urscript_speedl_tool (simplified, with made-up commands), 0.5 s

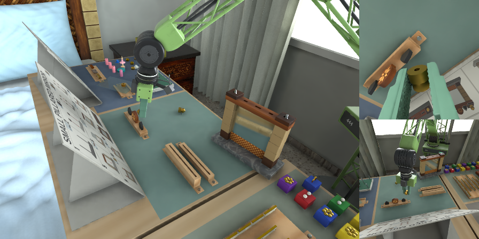R -110 483 681, -14 99 -1, 3 0 -100, 23. Base. Camera 585, 3 59 81, 100 -4 0

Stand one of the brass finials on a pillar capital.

speedl(in_tool([0.121, 0.007, -0.107, -0.18, -0.23, -0.89]), a=5)
rq_move(255)
set_base([0.000, 0.000, 0.000])
